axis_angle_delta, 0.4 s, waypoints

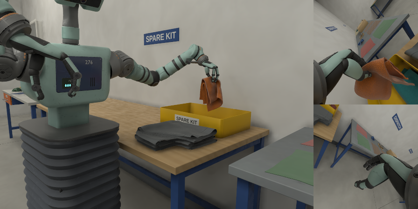R 463 -251 302, 6 7 -100, 64 76 9, 47, tips 13 10 105, 18 69 105, 4 69 105. L 288 668 280, 18 7 -98, -98 8 -18, 1, tips 8 -27 104, 18 -39 104, 3 -43 107. Base. Camera 909 -441 349, -67 72 -16, 73 68 0

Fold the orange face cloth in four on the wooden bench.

right position: 0.0 0.0 0.0; gripper: 4.7; thumb: 0.0 0.0 0.0; index: 0.0 0.0 0.0; middle: 0.0 0.0 0.0
left position: 4.8 -3.7 0.0; rotation: -0.08 0.15 -0.99 7.1; gripper: 0.0; thumb: 0.8 -3.4 -1.7; index: -0.4 2.1 -1.3; middle: 0.2 1.6 -1.0
base: 0.1 0.0 0.0
